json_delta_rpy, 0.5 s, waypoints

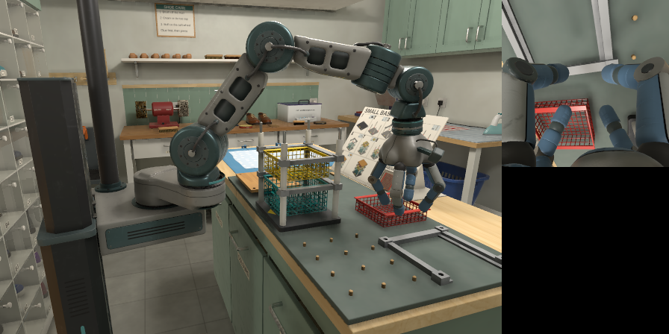R 530 -387 117, 11 0 -99, -45 89 -5, 61, tips 0 -40 158, 40 0 157, 0 40 158, -40 0 157. Base. Camera -86 -868 391, 42 87 -26, 90 -43 -1

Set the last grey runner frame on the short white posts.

{"arm": {"position": {"x": 45.5, "y": -5.0, "z": -47.1}, "rotation": {"roll": 2.0, "pitch": 5.4, "yaw": 11.4}, "thumb": {"thumb_x": 0.0, "thumb_y": 0.1, "thumb_z": 0.0}, "index": {"index_x": 0.6, "index_y": 0.0, "index_z": -0.2}, "middle": {"middle_x": 0.0, "middle_y": 0.1, "middle_z": -0.1}, "ring": {"ring_x": -0.1, "ring_y": 0.0, "ring_z": -0.1}}, "base": {"forward": 0.2, "left": 0.0, "turn_left": 0.0}}
